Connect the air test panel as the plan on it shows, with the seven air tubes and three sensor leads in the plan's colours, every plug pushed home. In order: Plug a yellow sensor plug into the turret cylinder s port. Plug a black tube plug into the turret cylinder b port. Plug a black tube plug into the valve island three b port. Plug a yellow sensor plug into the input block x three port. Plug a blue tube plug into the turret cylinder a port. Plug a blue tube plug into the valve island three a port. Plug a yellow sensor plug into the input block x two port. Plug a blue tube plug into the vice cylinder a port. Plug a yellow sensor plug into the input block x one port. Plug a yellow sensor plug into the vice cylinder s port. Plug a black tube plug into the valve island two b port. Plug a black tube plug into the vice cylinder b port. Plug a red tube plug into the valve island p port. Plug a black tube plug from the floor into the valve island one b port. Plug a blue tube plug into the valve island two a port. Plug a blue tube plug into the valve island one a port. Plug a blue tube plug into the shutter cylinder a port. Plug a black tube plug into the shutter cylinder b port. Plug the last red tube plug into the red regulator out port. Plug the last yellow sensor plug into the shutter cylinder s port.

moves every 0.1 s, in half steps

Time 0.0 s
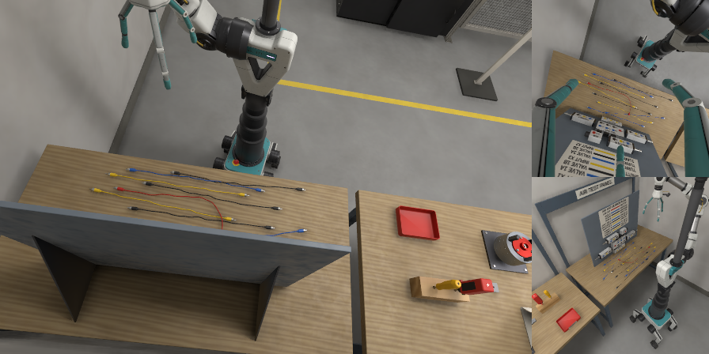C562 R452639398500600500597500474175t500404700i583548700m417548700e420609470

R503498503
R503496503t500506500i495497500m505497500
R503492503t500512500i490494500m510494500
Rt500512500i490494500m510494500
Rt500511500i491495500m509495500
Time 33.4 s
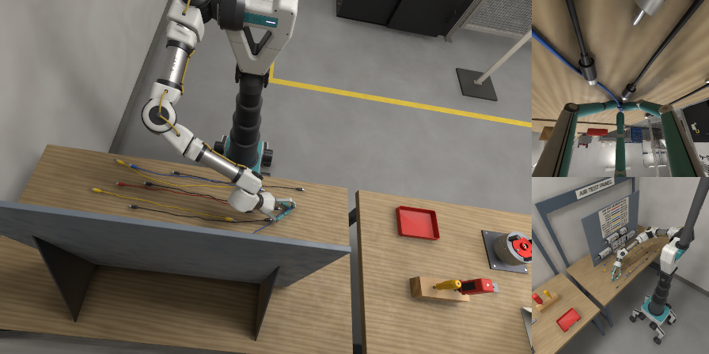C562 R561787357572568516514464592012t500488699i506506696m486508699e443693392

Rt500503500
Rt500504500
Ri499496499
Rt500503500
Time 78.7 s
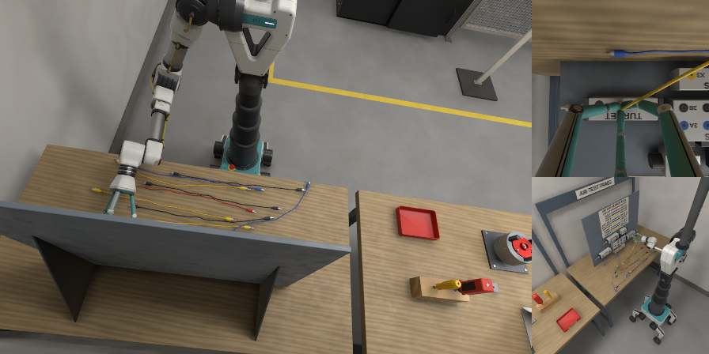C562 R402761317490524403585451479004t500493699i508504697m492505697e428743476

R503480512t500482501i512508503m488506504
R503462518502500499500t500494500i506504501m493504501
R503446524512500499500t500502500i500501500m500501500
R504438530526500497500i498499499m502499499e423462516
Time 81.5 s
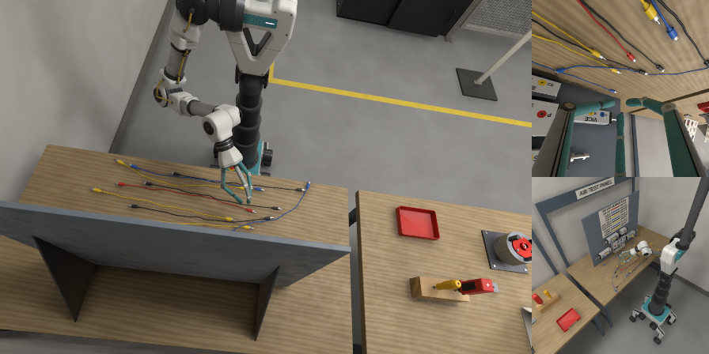C562 R517752351541566437591462520025t500481700i516510700m483510699e434744458

R629520530502480501500e564514476
R628528532502482501500e566514485
R624538535502484501500
R621546536501488502500
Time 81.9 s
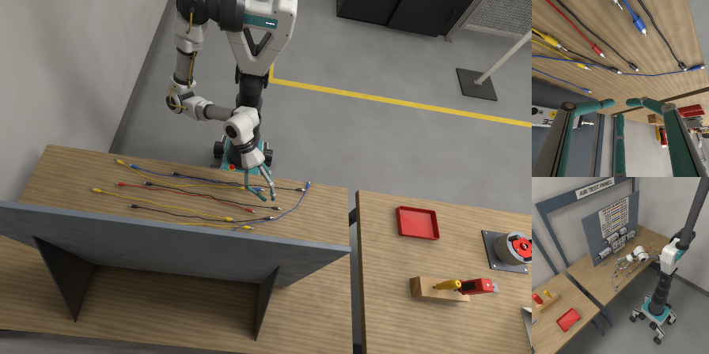C562 R539757356547568443588463529025t500481700i516510700m483510699e446746455

R617558537501490502500
R610564537
R597564535500496500500
R580558531
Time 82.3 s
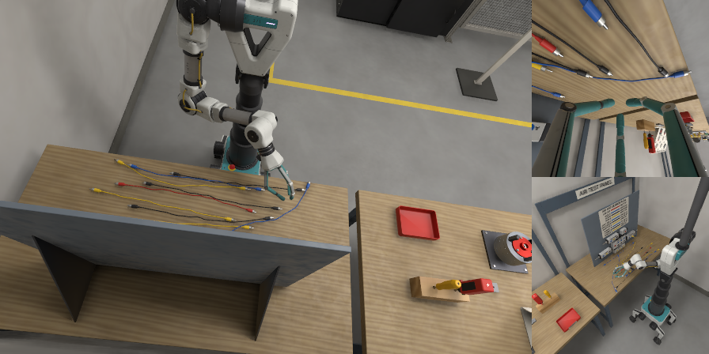C562 R558768362549568446587464533025t500481700i516510700m483510699e458749457

R557544523
R538530516
R522516510
hold
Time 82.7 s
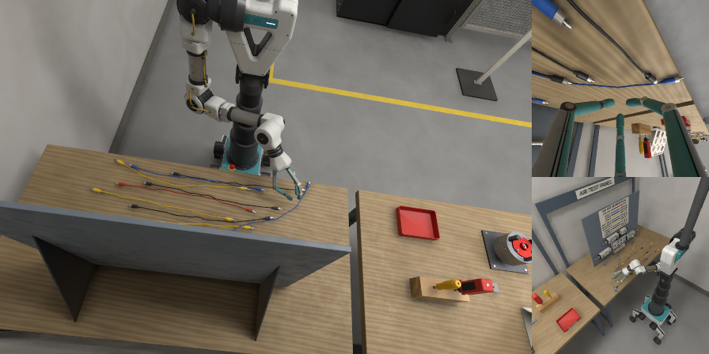C562 R566774366549568446587464533025t500481700i516510700m483510699e463749460

R505502503
R502500501
hold
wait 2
R501518502
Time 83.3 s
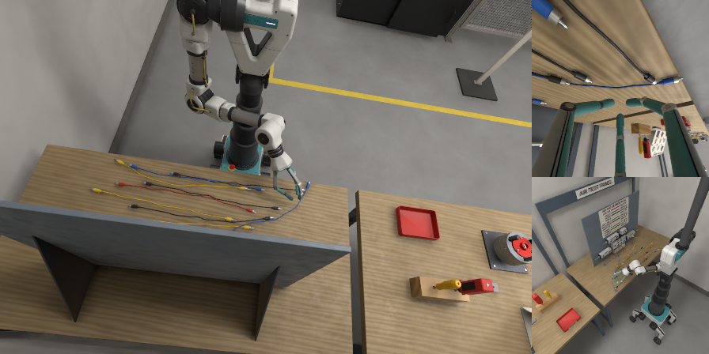C562 R566774366549568446587463533025t500481700i516510700m483510699e463749460

R499538502
R501558504
R504562501
R515552494
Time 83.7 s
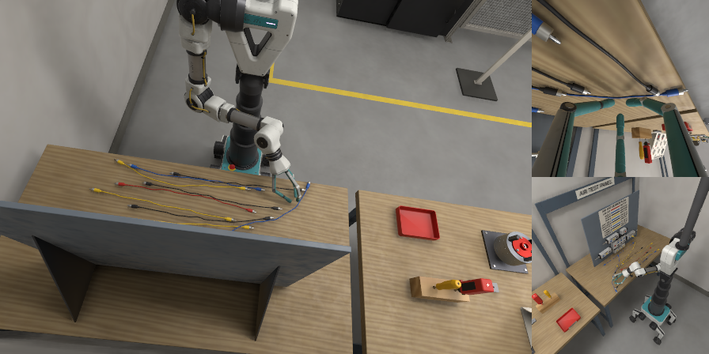C562 R566781366549568446587464533025t500481700i516510700m483510699e462750462

R526534482500498500500
R538514473
R545506467
R547504462
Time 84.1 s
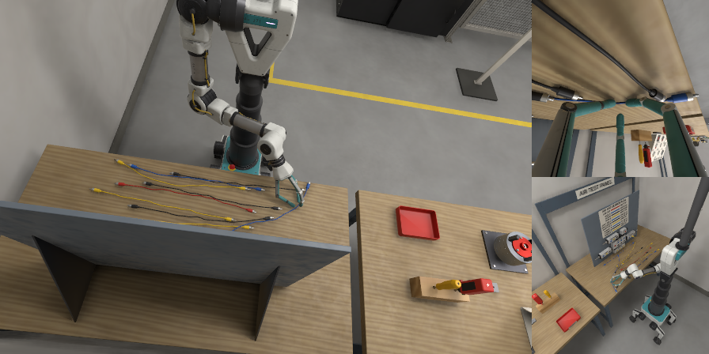C562 R571786362550568446587463534023t500483699i515509699m483510699e467749458

R547504460
R544504456t500497501
R541504453i502500500
R538504450t500496501
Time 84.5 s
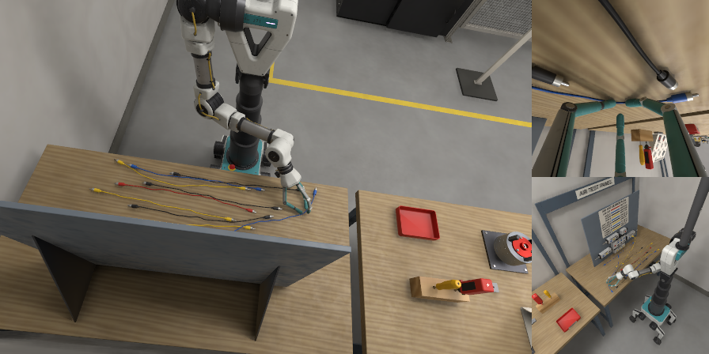C562 R578786354550568446587463534023t500483699i515509699m483510699e474747452

R535504446
R530504446t500495502i502500501
R527500449
R515480467t500495502i502500501
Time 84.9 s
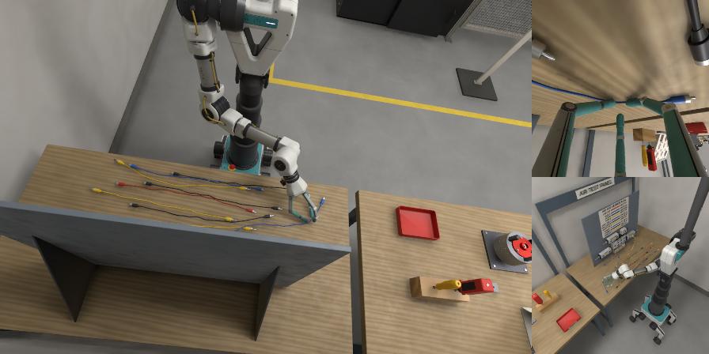C562 R584786345550568446587463534024t500482699i516509699m483510699e480744444

R501456487t500495501
R481426507e485502500
R464410521t500502499i499500500
R446404528t500503499
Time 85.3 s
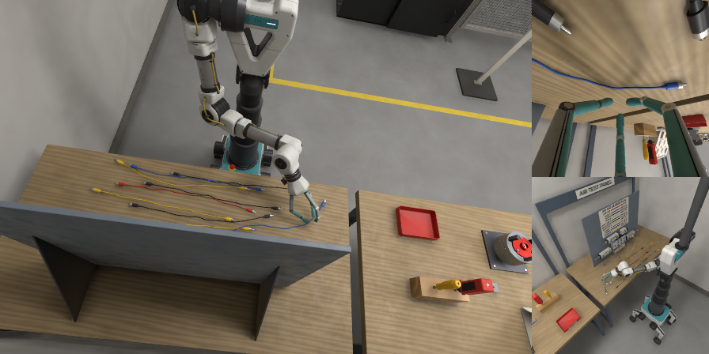C562 R582776344550568446587463534028t500478700i517509700m483510699e479744443

R433402529t500503499
R435408527
R443422525
R457442518
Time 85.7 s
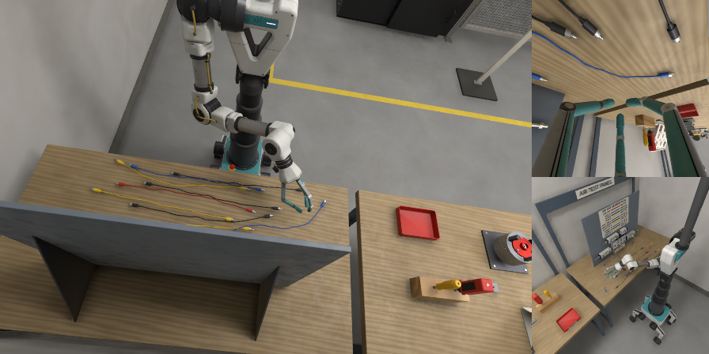C562 R571761349550568446587463534025t500481699i516509700m483510699e471745443

R472460512
R488478508
R497490503
hold
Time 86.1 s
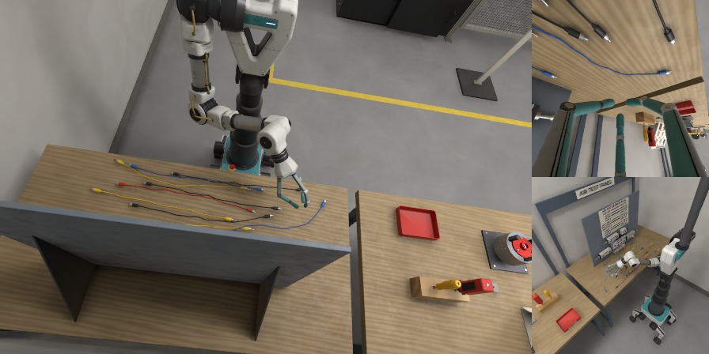C562 R567756350550568446587463534025t500481699i516509700m483510699e468745443

hold
hold
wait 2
R490498503500508500500
R476500505500514500500
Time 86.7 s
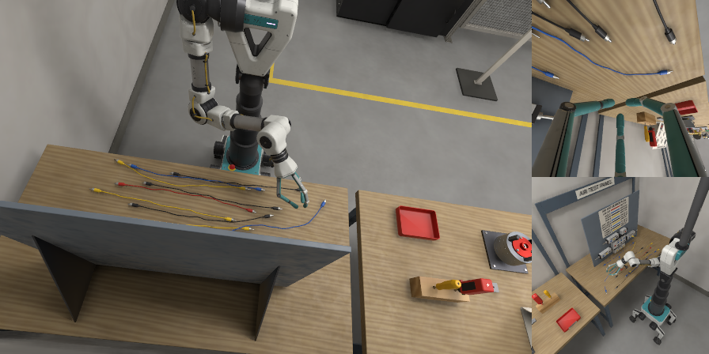C562 R566756350549568445587463532025t500481699i516509700m483510699e468745443

R454502507500526500500
R437502505500534500500
R427504506500542500500
R423504505500544500500
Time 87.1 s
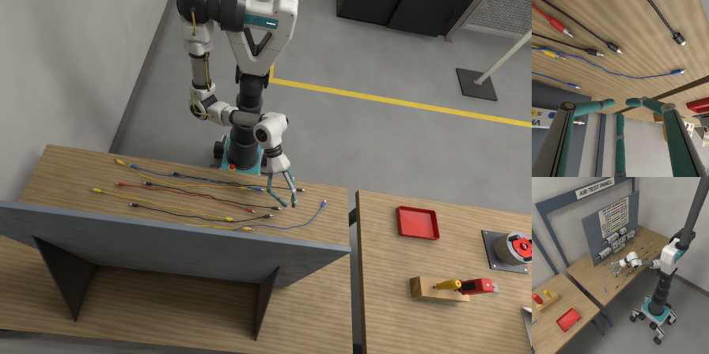C562 R554757351537568437592463513025t500481699i516509700m483510699e468747450

R421504506499546502500
R421504506499546502500
R421504506501546502500
R420504504500546500500
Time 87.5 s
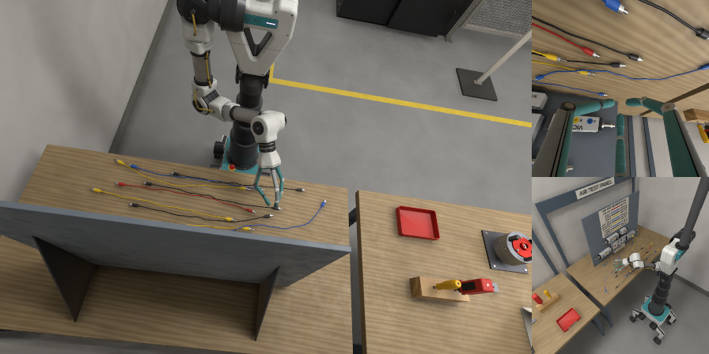C562 R540757351521568430593463492025t500481699i516509700m483510699e469749459

R420504502500546500500
R420504504499546502500
R422504503499546502500
R422504503501546502500
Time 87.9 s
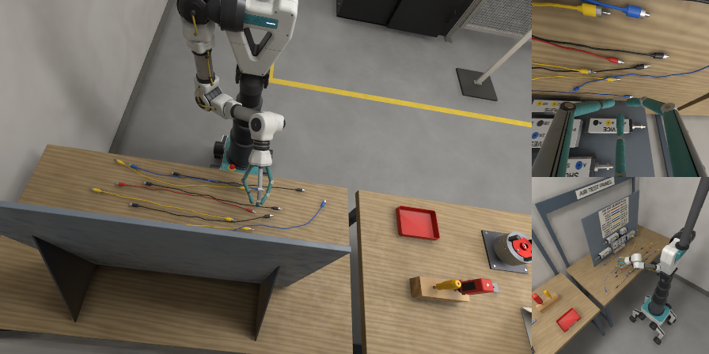C562 R523758351499568427586463464025t500481699i516509700m483510699e472750465

R421504502500546500500
R419504500500548500500
R421504500501546502500
R421502500501546502500
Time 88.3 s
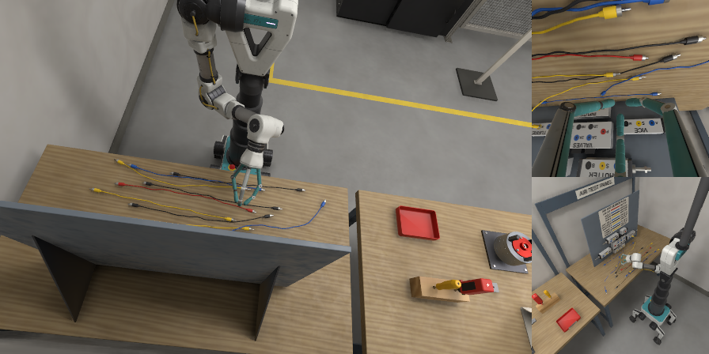C562 R507759351479569430573463442025t500481699i516509700m483510699e475750467

R421502500501546502500
R421504500498546501500
R419504500498546501500
R419504500501546502500
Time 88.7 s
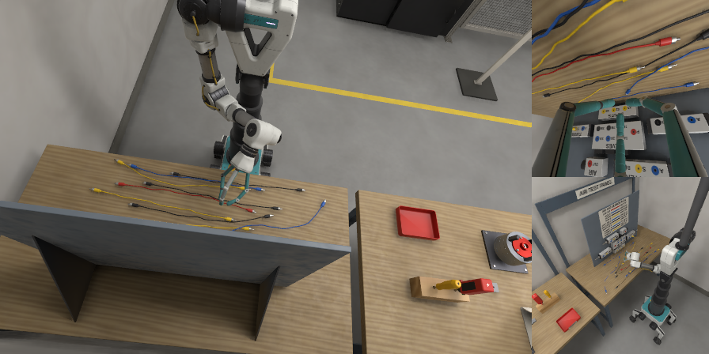C562 R492761351461568438555463425025t500481699i516509700m483510699e479749466

R419502500501546502500
R420502498501546502500
R418502498500546500500
R418504496500546500500
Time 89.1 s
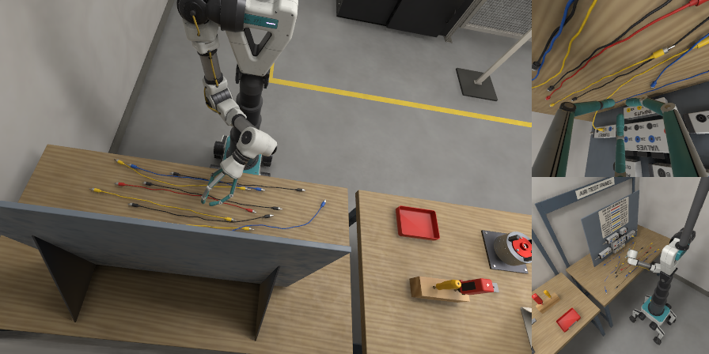C562 R476761351446569451532463413025t500481699i516509700m483510699e482748462

R418504496500546500500
R418504496501546502500e502490456
R418502496501546502500e499490452
R418502496501546502500
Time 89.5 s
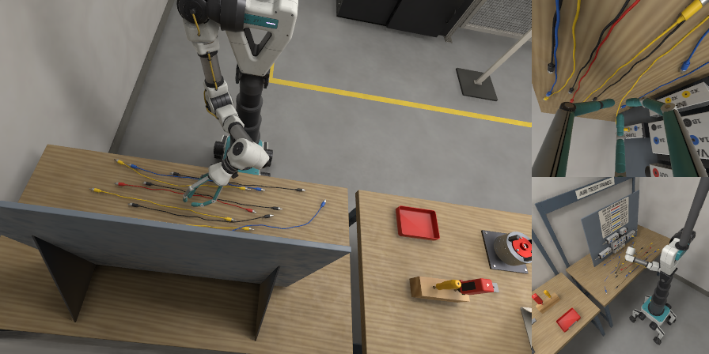C562 R461762352435569468507464407025t500481699i516509700m483510699e483747455

R416502497500546500500
R416502497500544500500
R412504496500544500500
R408508497500544500500
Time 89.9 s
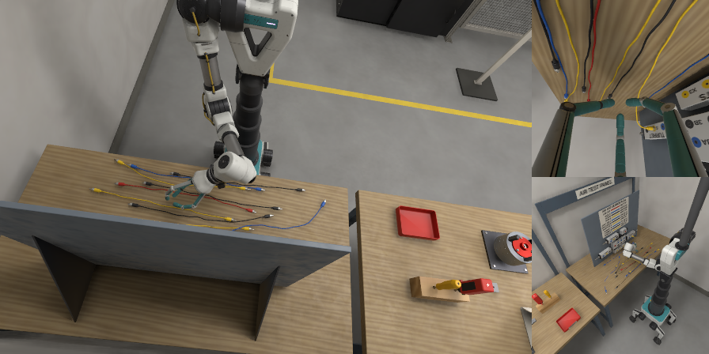C562 R445763352429569487482464408025t500481699i516509700m483510699e483744446

R399514495500544500500
R391522496499542502500
R383532498499536502500
R384540500500528500500
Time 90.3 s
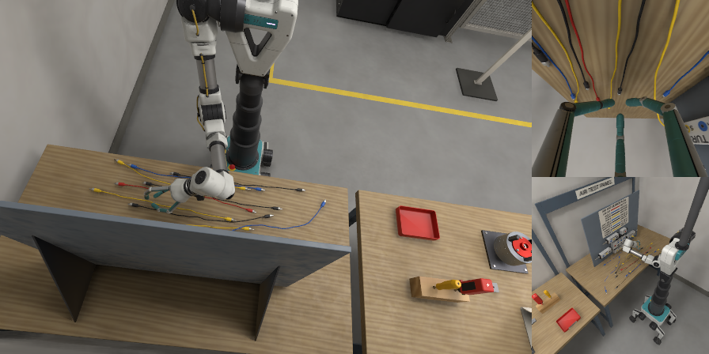C562 R428767352427568503463464415025t500481699i516509700m483510699e478741437

R397544502500518500500
R415540501500510500500
R440532502
R461520501e469502501
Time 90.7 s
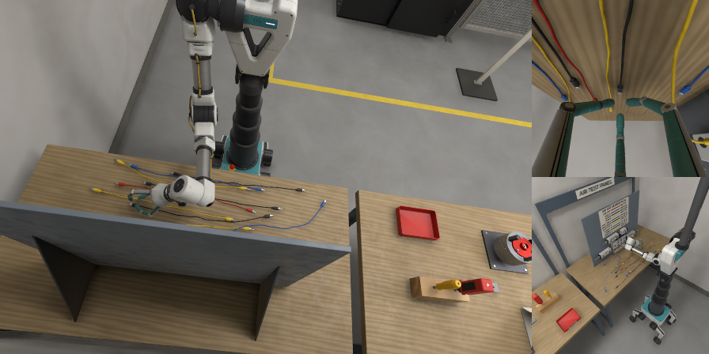C562 R411775353428568510455464418025t500481699i516509700m483510699e471741434

R482510501498500501500
R492504502
hold
hold
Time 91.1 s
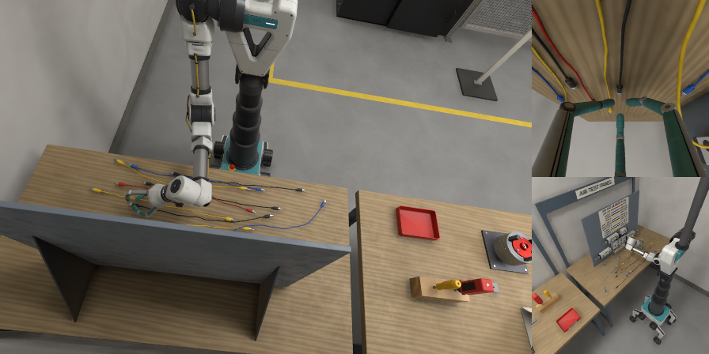C562 R409777353428568509455464418025t500481699i516509700m483510699e468741435

hold
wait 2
R499510502500502500500
R495526504500506500500
R493542504500508500500
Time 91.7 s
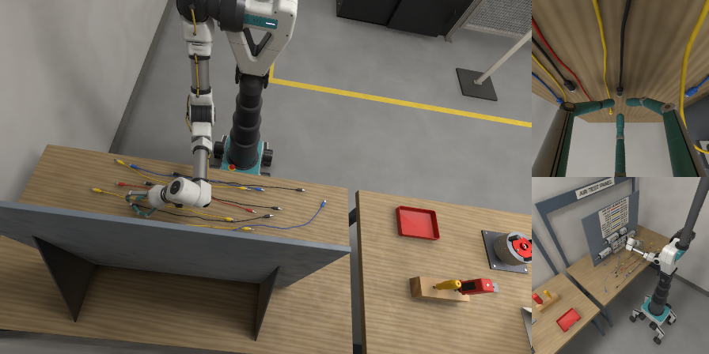C562 R409779353428568511454464419025t500481699i516509700m483510699e468741435

R493550504500508500500
R495544504
R499532502
R501516502
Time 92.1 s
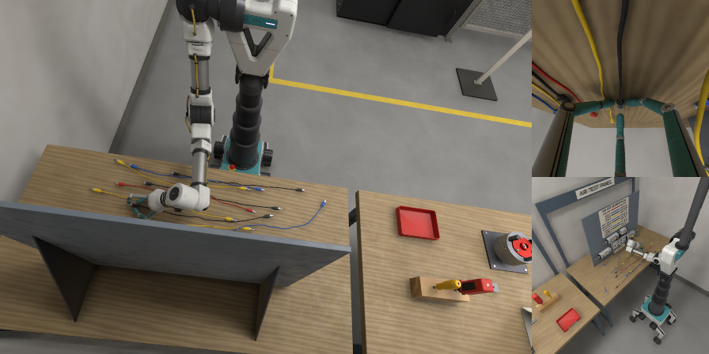C562 R408786353428568513451464421024t500482699i516510700m483510699e468741434

R502508501
Rt500499501
Rt500498501
Ri502499500
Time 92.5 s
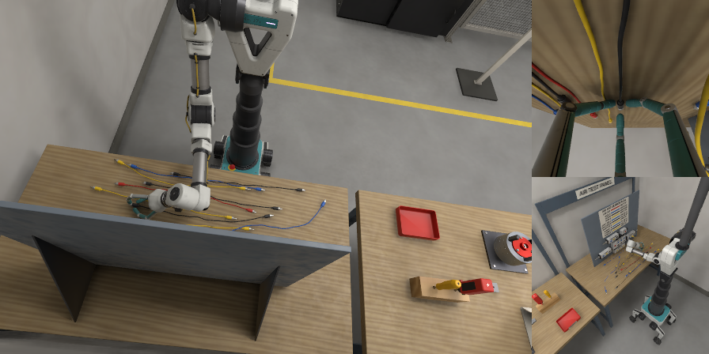C562 R408786353428568513452464420023t500483699i515510700m483510699e468741434

hold
Rt500497502
Rt500496502
Ri503499500
